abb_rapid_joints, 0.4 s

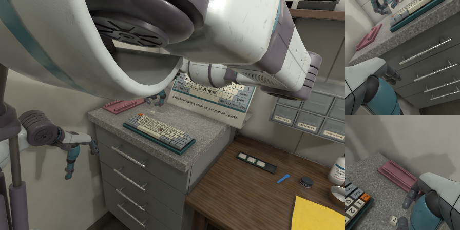R joints 76 30 -86 91 83 -48 -22, 647 70 914, 0 0 -100, 20 98 0, 9, tips 24 37 133, 26 79 135, 9 54 92. L joints -30 19 -9 137 -5 -60 22, 293 200 782, 2 2 -100, -100 1 -2, 119, tips 22 14 152, 30 -130 154, 6 -130 154. Torso joints 560. Base. Camera -162 -305 1332, 84 28 -47, 35 -93 7
T_ROB_R: MoveAbsJ [75.9,29.7,-86.2,91.3,82.8,-47.8,-22.1], vmax, fine, tool0;
T_ROB_R: g_MoveTo 9.0;
T_ROB_R: Set_thumb [24.3,37.3,133.0];
T_ROB_R: Set_index [26.0,79.2,135.5];
T_ROB_R: Set_middle [8.7,54.3,92.4];
T_ROB_L: MoveAbsJ [-30.0,18.9,-8.6,137.4,-5.4,-60.0,21.6], vmax, fine, tool0;
T_ROB_L: g_MoveTo 119.0;
T_ROB_L: Set_thumb [21.5,13.8,151.9];
T_ROB_L: Set_index [29.9,-129.6,153.6];
T_ROB_L: Set_middle [5.8,-130.1,154.5];
Set_torso [559.5];
Set_base [0.0,0.0,0.0];

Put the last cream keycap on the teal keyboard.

T_ROB_R: MoveAbsJ [74.5,29.6,-86.4,90.6,82.0,-46.8,-22.7], vmax, fine, tool0;
T_ROB_R: g_MoveTo 8.8;
T_ROB_R: Set_thumb [24.3,37.5,133.0];
T_ROB_R: Set_index [25.7,79.0,136.0];
T_ROB_R: Set_middle [8.7,54.3,92.2];
T_ROB_L: Set_thumb [21.4,13.5,151.9];
